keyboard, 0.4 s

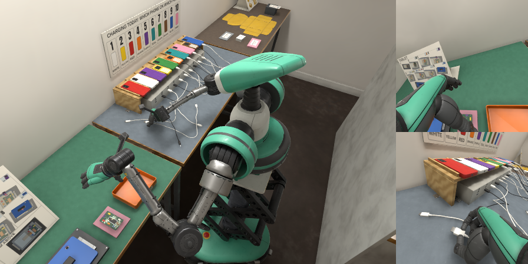R -214 990 1018, -43 90 1, 3 0 100, 4, tips 19 32 107, 18 58 110, 6 45 63, -10 42 56, -22 42 52. L -297 812 525, 1 98 18, 100 0 -3, 96, tips 15 12 123, 21 -106 124, 4 -106 125, -13 -107 122, -28 -104 102. Base. Camera 1014, 5 72 70, 100 -6 0

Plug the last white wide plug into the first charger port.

R> a1 f20 s2 x4
